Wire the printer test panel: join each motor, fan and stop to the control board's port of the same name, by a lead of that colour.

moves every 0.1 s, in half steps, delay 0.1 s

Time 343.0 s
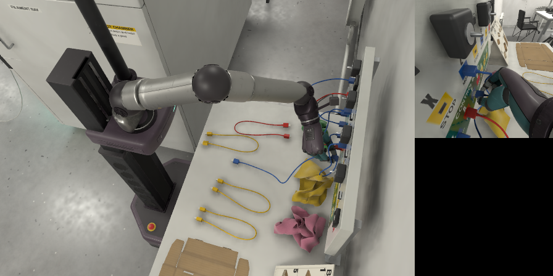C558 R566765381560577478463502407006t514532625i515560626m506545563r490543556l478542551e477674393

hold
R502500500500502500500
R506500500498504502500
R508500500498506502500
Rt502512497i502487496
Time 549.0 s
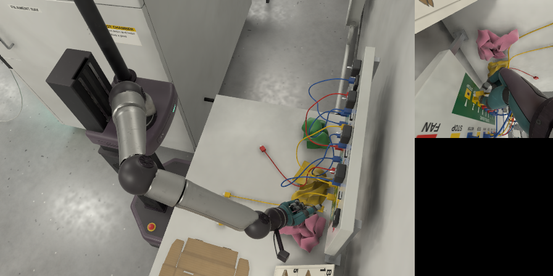C558 R547767338594504534489598518000t511536624i517557626m507545563r490543556l478541551e430689339

hold
hold
hold
hold
R498498502
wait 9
R508498498508504504500
R516498495514506507500
R520498493514506507500
R520498495
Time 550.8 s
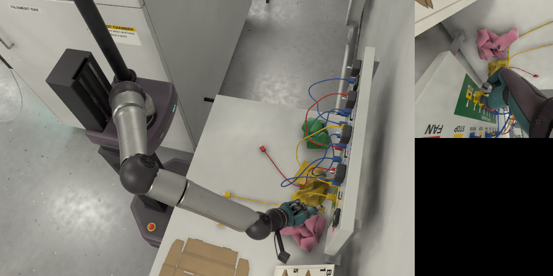C558 R549767337594505532487596523000t511536624i517557626m507545563r490543556l478541551e432689339

R516496497
R512498499
R506498498
hold
hold
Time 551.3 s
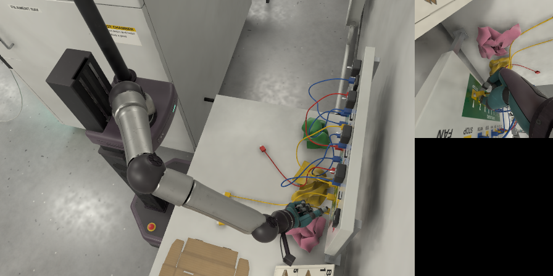C558 R551767336595505532486596525000t511536624i517557626m507545563r490543556l478541551e435690340

hold
hold
R504496502496498504500
R504494502494498510500
R506492502489498512500
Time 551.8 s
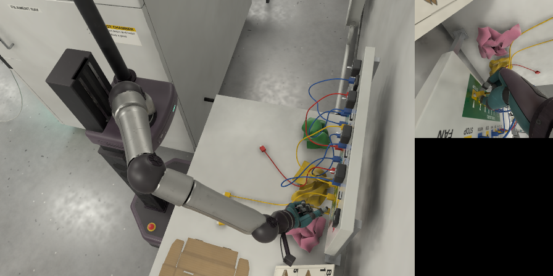C558 R552767336594507532485596524000t510536624i517557626m507545563r490543556l478541551e436689341

R504492500491500512500
R504494498496500504500
R504498498504502494500
R504502498511502484500
R504502498515504481500
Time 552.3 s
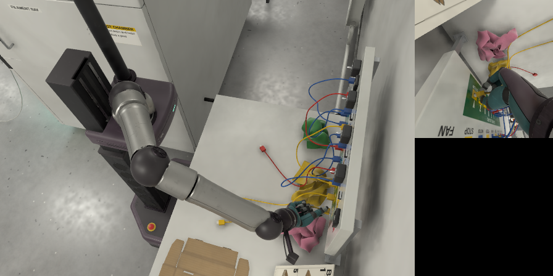C558 R552767335594511532481596522000t510537624i517557626m507545563r490543556l478541551e437688341

R506500502515502483500
R506496504513502489500
R508492502504500498500
R508490502496500508500
R506490500489498512500
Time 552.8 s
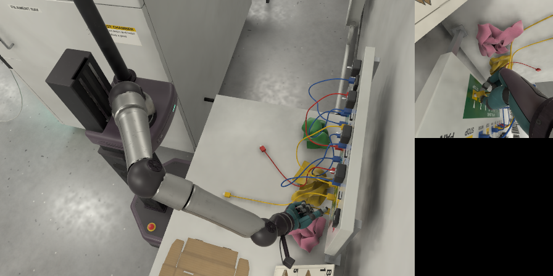C558 R552768335595502532488595529000t509537624i517557626m507545563r490543556l478541551e435693339

hold
R506492500494500504500
hold
hold
hold
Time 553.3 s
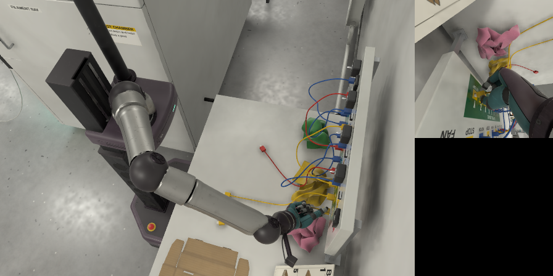C558 R552767335594508533484595525000t509537624i517557626m507545563r490543556l478541551e436689341

hold
R498496506500500496500
R488498509498502494500
R477498513
R467498513
R474498509
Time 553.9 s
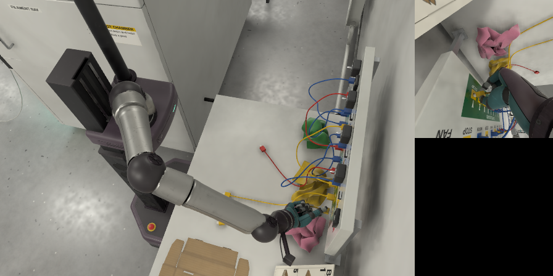C558 R550767337595506532486596525000t510536624i517557626m507545563r490543556l478541551e433688340

R484498505
hold
hold
hold
hold
R506500498510496502500
